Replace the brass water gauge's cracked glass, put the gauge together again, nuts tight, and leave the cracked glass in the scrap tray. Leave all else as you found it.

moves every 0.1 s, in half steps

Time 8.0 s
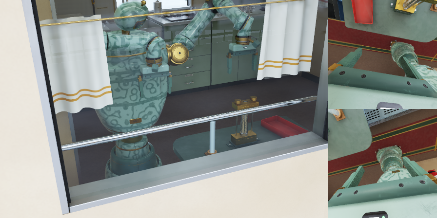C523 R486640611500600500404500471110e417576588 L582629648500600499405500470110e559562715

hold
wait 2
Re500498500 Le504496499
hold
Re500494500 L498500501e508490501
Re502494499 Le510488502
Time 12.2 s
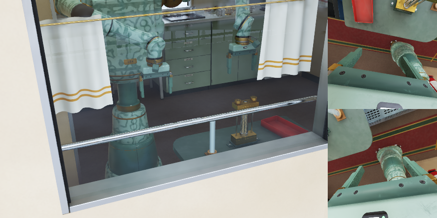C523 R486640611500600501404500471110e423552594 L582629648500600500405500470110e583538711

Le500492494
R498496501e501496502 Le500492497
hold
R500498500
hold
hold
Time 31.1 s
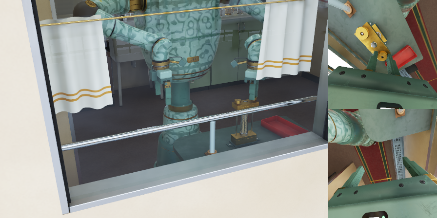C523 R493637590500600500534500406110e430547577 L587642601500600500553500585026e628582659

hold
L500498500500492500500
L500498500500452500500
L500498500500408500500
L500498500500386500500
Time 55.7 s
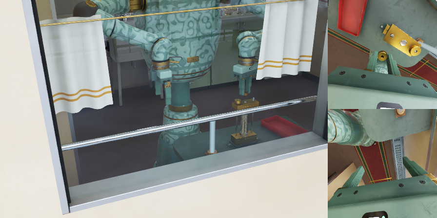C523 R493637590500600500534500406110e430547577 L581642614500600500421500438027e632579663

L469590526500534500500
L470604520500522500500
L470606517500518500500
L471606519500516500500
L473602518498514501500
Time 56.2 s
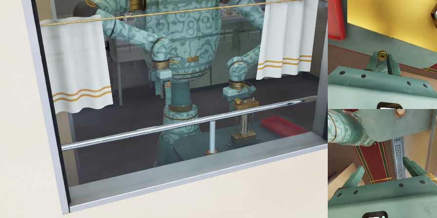C523 R493637590500600500534500406110e430547577 L572672620500600501408501460027e623593666

L476598515498512501500
L484582509497508500500
L491564505497504500500
L497544503
L498528501500500500500
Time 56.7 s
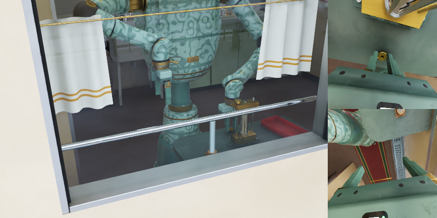C523 R493637590500600500534500406110e430547577 L569690622500600500406500465027e614602667

L500516500
L500510500
L500512500
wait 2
L500512500500500500517
hold
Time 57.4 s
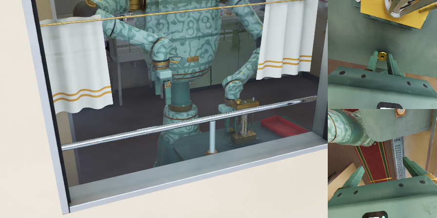C523 R493637591500600500534500406110e430547577 L569691622500600500406500466029e614603667

hold
L500500500
L500492503
L500484503
L502468499500504500500
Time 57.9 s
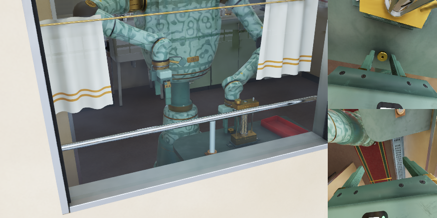C523 R493637590500600500534500406110e430547577 L569691622500600500406500466044e614603667

L503446495500508500500
L506422492500518500500
L509404492500528500500
L512392490500536500500e543444479
L514386486500542500500
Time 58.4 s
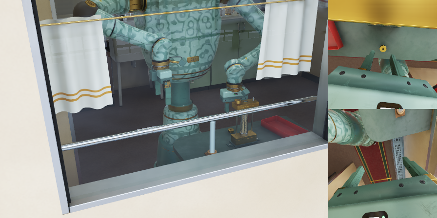C523 R493637590500600500534500406110e430547577 L571669620500600499401500485044e623593665

L513386484502546499500
L513386484503546500500
L511398483503554500500
L506418476500566500500
L500442469500580500500
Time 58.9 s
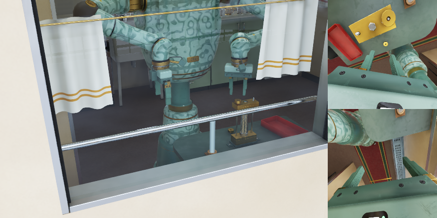C523 R493637590500600500534500406110e430547577 L574642615500600499406500533044e630578659

L495468463500596500500
L491484458500604500500
L489490459500608500500
L489492459500608500500e475510477
L489492457500610500500e473514478
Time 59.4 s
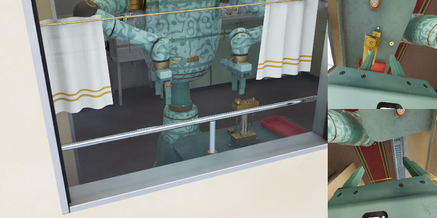C523 R493637590500600500534500406110e430547577 L571636604500600500472500596044e625577651

L489494459500606500500
L490494464498598501500
L493494470497580500500
L496496480497556500500
L498498488500532500500
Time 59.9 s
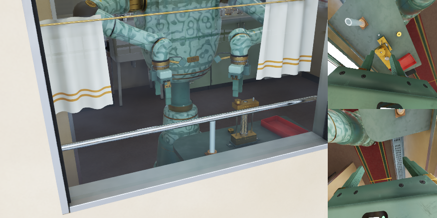C523 R493637590500600500534500406110e430547577 L569635595500600500549500587044e620578646

L499498496500514500500
hold
hold
hold
hold
L500504503
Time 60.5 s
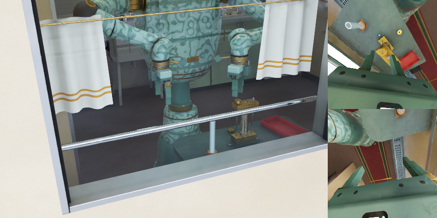C523 R493637590500600500534500406110e430547577 L569635595500600500555500584044e619578646

L500510503
L501518502
L501524502
L501528502500498500500
L501528502
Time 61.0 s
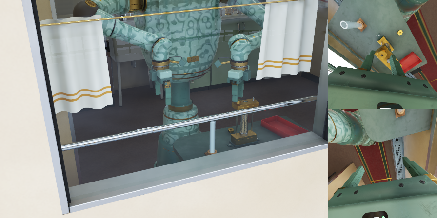C523 R493637590500600500534500406110e430547577 L570641595500600500554500584044e619581647

L501520502
L500512503
L498506501
hold
hold
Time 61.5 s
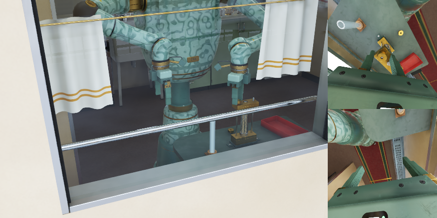C523 R493637590500600500534500406110e430547577 L570644595500600500554500584044e618583648

L500498500500500500460
L501498502500500500460
L501500502500500500471
L501500502
hold
hold
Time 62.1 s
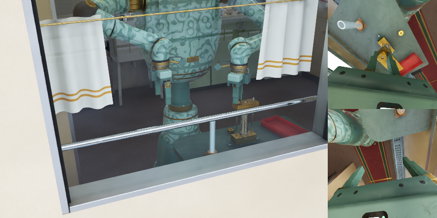C523 R493637590500600500534500406110e430547577 L569644595500600500554500584027e618583648

L501500502500452500500
L501500502500402500500
L503500503500382500500
L503500503502382499500
L503500503502382499500
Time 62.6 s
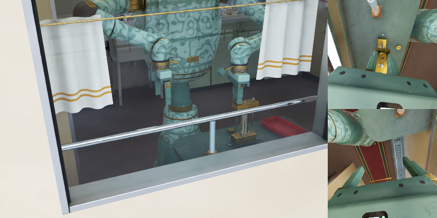C523 R493637590500600500534500406110e430547577 L569643595500600500468500595027e618582647

L501500504502382499500e500500500
L502500506502380499500
L501500507502382499500
L501500507502380499500
L501500507503380500500
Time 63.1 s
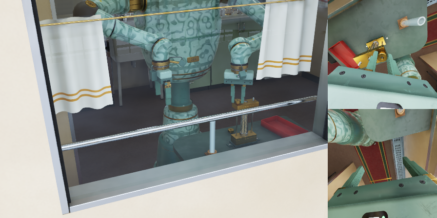C523 R493637590500600500534500406110e430547577 L570643594500600499401500515027e619580647

L499500508503382500500
L498500507503382500500
L498500507503380500500
L498500507503380500500
L496498508501380502500
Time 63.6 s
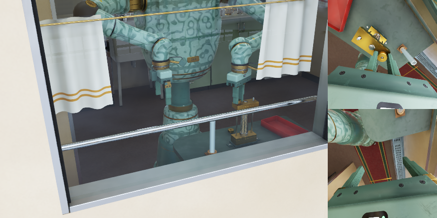C523 R493637590500600500534500406110e430547577 L570643594500600500441500419027e619578646

L495498507501390502500e500500500
L495500507501430502500
L495500507501472502500
hold
hold
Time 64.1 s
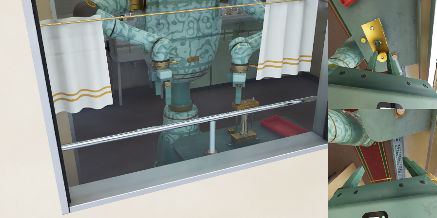C523 R493637590500600500534500406110e430547577 L570643595500600500480500402027e620578646

L495500504501500502510
hold
L497498503
hold
L500498500500508500500
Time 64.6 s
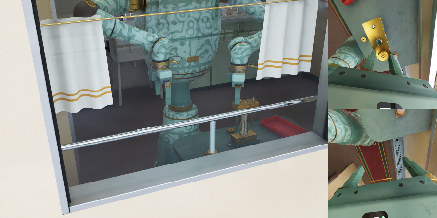C523 R493637590500600500534500406110e430547577 L569643595500600500480500402037e619578646

L501500502500550500500
L501500502500594500500
L500500500500614500500
L500498500500616500500
L500500500498618501500
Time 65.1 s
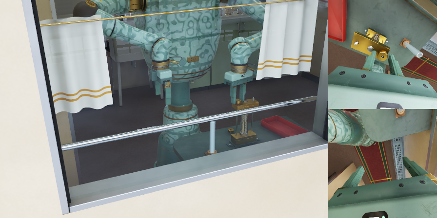C523 R493637590500600500534500406110e430547577 L570643595500600500411500454037e619579646

L500500500498618501500
L498500501500618500500
L498498501500618500500
L500498500500618500500e497512505
L501500502500620500500
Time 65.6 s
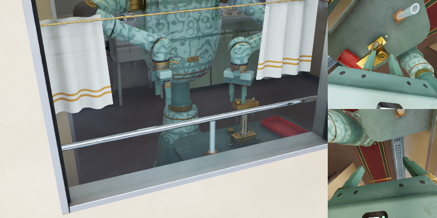C523 R493637590500600500534500406110e430547577 L570643595500600500413500549037e619580647

L501500502500620500500
L500500500498618501500
L500500500498618501500
L500498500500618500500
L500498500500618500500
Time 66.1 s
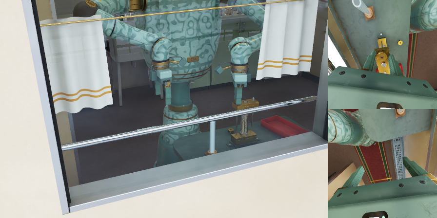C523 R493637590500600500534500406110e430547577 L570643595500600500515500599037e618582648

L500500500498610501463
L498500501498570501500
hold
hold
L500500503500492500500
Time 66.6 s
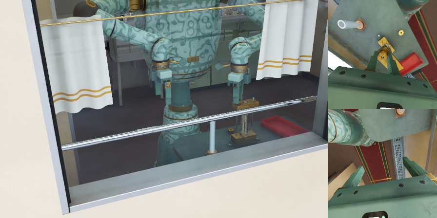C523 R493637590500600500534500406110e430547577 L570643595500600500553500585027e618583648

L500500503500452500500
L500500503500406500500
L500500503502386499500e500500500
L500500503502382499500
L500500503502382499500
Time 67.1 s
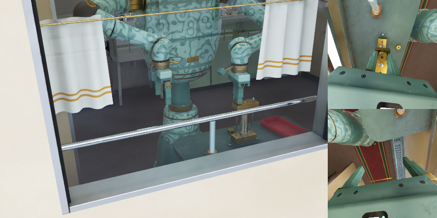C523 R493637590500600500534500406110e430547577 L570643595500600500468500595027e618582648

L500500503502382499500
L500500503502382499500
L500500503502382499500
L500500503502380499500
L500500503500382500500
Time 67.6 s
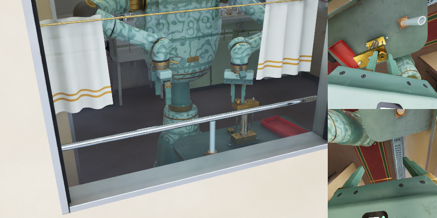C523 R493637590500600500534500406110e430547577 L570643595500600500403500525027e619580647

L500500503500382500500
L500500503500382500500
L500500503502382499500e499498498
L500500503503382500500
L498500504500382500500
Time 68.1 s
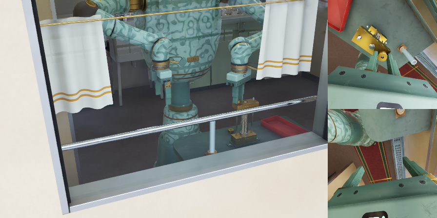C523 R493637590500600500534500406110e430547577 L570643595500600500442500419027e619578646

L498500504500388500500
L498500504500430500500
hold
hold
hold
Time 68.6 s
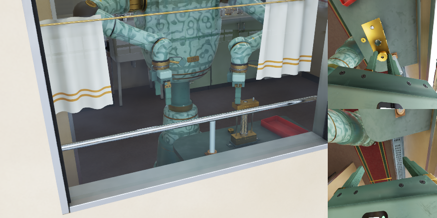C523 R493637590500600500534500406110e430547577 L570643595500600500480500402027e619577646

L498500501501500502510
L498500501501500502509
hold
L500498500
L500498500500528500500
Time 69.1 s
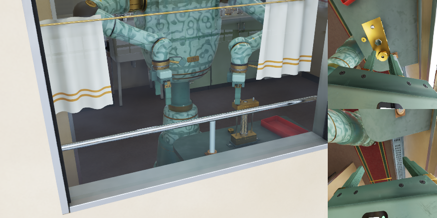C523 R493637590500600500534500406110e430547577 L570643595500600500478500402036e619577646

L501498502500574500500
L501498502500606500500
L500500500500616500500
L498500501498618501500
L498500501498620501500
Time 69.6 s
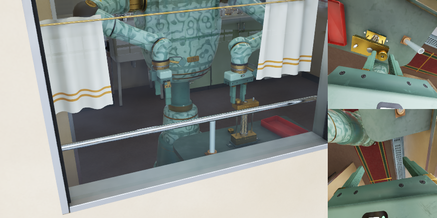C523 R493637590500600500534500406110e430547577 L570643595500600500406500465036e619578646

L501500502500618500500e497512505
L500500500500616500500
L500498500500618500500
L500498500498618501500
L498500501498618501500
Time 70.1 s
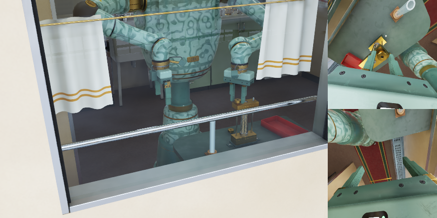C523 R493637590500600500534500406110e430547577 L570643595500600500419500558036e619580647

L500500503500620500500
L500500500500620500500
L500500500498618501500e497512505
L500498500498618501500
L501498502499616498500
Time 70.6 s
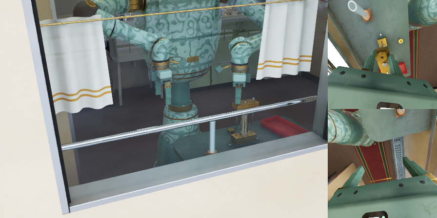C523 R493637590500600500534500406110e430547577 L570643595500600500525500597036e618583648

L498500501499592498464
L498500501500546500500
hold
hold
L501498502500474500500
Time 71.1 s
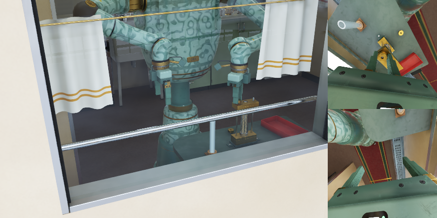C523 R493637590500600500534500406110e430547577 L569643595500600500552500585027e618583648

L501498502500428500500
L501498502500394500500
L501498502500380500500
L501498502500380500500
L503498503502380499500
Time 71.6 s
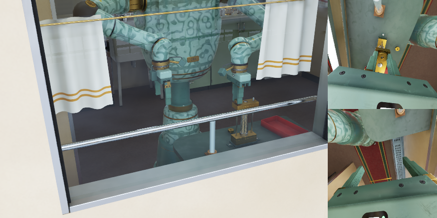C523 R493637590500600500534500406110e430547577 L569643595500600500459500591027e618581647

L503498503502380499500e502498499
L501498504502380499500
L501498504502380499500
L501498504502380499500
L500498506502380499500
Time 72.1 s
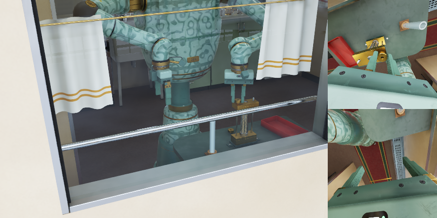C523 R493637590500600500534500406110e430547577 L570643594500600500400500505027e619580646

L500498506502380499500
L500498506500380500500
L498498504500378500500
L497498505501378502500
L497498505501380502500e502498499
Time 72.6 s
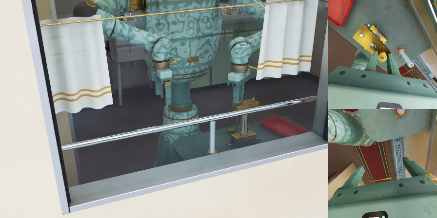C523 R493637590500600500534500406110e430547577 L570643595500600500450500413027e619577646

L497498505501406502500
L495498504501452502500
hold
hold
L497498503501500502510
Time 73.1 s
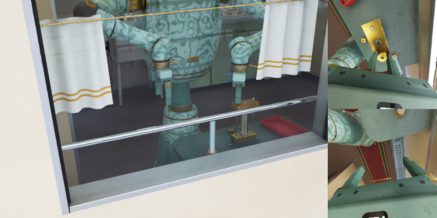C523 R493637590500600500534500406110e430547577 L570643595500600500480500402027e620577646

hold
hold
hold
L500500500500508500500
L498500501500548500500
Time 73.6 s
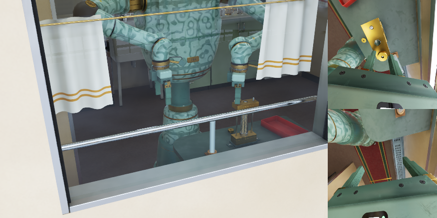C523 R493637590500600500534500406110e430547577 L570643595500600500473500404037e620577645

L498500501500592500500
L498498501500612500500
L501498502500616500500
L501500502498618501500
L501500502498620501500
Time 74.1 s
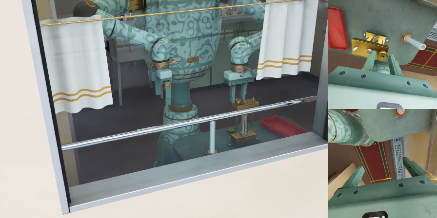C523 R493637590500600500534500406110e430547577 L570643595500600500403500474037e619579646

L500500500500618500500
L500500500500618500500e494512505
L498500501500620500500
L498498501500618500500
L498500501500618500500
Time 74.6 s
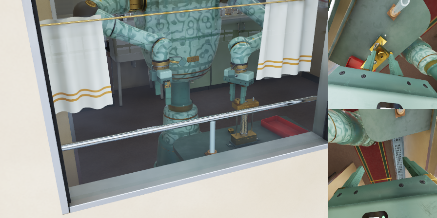C523 R493637590500600500534500406110e430547577 L570643595500600500426500567037e618581647

L500500500498618501500
L500500500498618501500
L501498502500618500500
L501498502500618500500
L500498500498610501464e497512505
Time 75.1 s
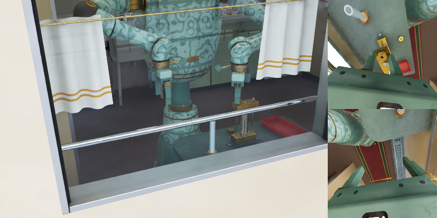C523 R493637590500600500534500406110e430547577 L570643595500600500535500594037e618582648

L500500500498570501500
L498500501500526500500
L500500503
L500500503500492500500
L500500503500452500500
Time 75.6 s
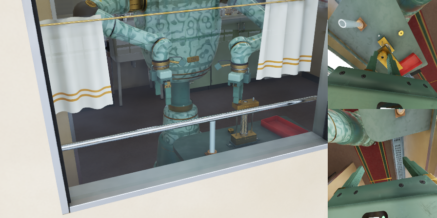C523 R493637590500600500534500406110e430547577 L570643595500600500549500587027e618583648

L500500503500406500500
L500500503502386499500
L500500503502380499500
L500500503502380499500
L500500503502380499500
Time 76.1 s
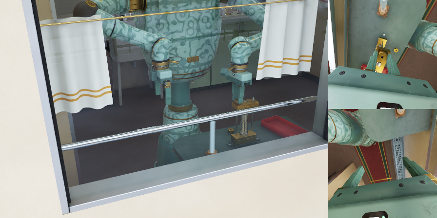C523 R493637590500600500534500406110e430547577 L570643595500600500448500585027e618581647

L500500503502382499500
L500500503502382499500
L500500503500382500500e502498499
L500500503500382500500
L500500503500382500500
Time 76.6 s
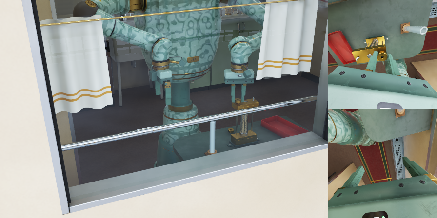C523 R493637590500600500534500406110e430547577 L570643595500600500400500493027e619580646

L500500503502382499500
L498500504502382499500
L498500504500382500500
L498500504500382500500
L498500504501390502500
